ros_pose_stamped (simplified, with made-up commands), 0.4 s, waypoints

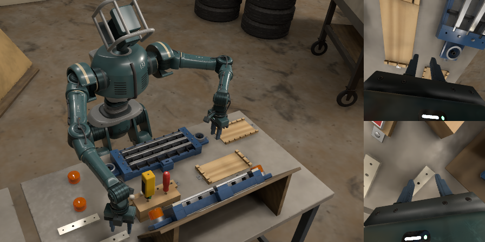R 625 -355 51, 1 1 -100, 69 72 1, 54. L 460 263 132, 0 0 -100, -99 10 0, 30. Base. Camera 1432 -777 1296, -60 51 -61, 60 80 7
right_pose: {position: {x: 0.6249, y: -0.3547, z: 0.0506}, orientation: {x: 0.374, y: 0.927, z: 0.006, w: 0.001}}
right_gripper: {position: 0.0535}
left_pose: {position: {x: 0.4596, y: 0.2625, z: 0.1318}, orientation: {x: -0.670, y: 0.742, z: 0.000, w: 0.002}}
left_gripper: {position: 0.0304}
base: {forward: 0.0000, left: 0.0000, turn_left: 0.000}

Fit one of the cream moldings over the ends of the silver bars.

right_pose: {position: {x: 0.6279, y: -0.3457, z: 0.0488}, orientation: {x: 0.571, y: 0.821, z: 0.007, w: -0.002}}
base: {forward: -0.0002, left: 0.0000, turn_left: 0.000}
